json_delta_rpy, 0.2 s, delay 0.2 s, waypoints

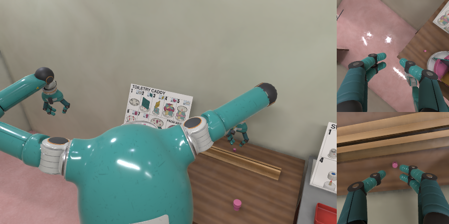R 361 -569 822, -1 0 -100, 72 70 -1, 30, tips 0 -24 145, 12 22 147, -12 23 147. L 468 326 1097, 34 6 -94, -6 -99 -9, 29, tips 0 23 145, 12 -22 146, -12 -22 147. Base. Camera -653 -24 1753, 83 -14 -55, -18 -98 -3

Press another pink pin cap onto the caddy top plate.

{"right": {"position": {"x": -0.5, "y": 2.5, "z": -18.0}, "thumb": {"thumb_x": 0.0, "thumb_y": 0.8, "thumb_z": -0.1}, "index": {"index_x": 0.0, "index_y": -0.7, "index_z": -0.9}, "middle": {"middle_x": 0.0, "middle_y": -1.5, "middle_z": 0.0}}, "left": {"position": {"x": 0.2, "y": -0.3, "z": 0.1}, "grip": 0.22, "thumb": {"thumb_x": 0.0, "thumb_y": 0.2, "thumb_z": 0.0}, "index": {"index_x": 0.0, "index_y": 0.5, "index_z": 0.1}, "middle": {"middle_x": 0.0, "middle_y": 0.4, "middle_z": -0.6}}, "base": {"forward": 0.1, "left": 0.0, "turn_left": 0.0}}
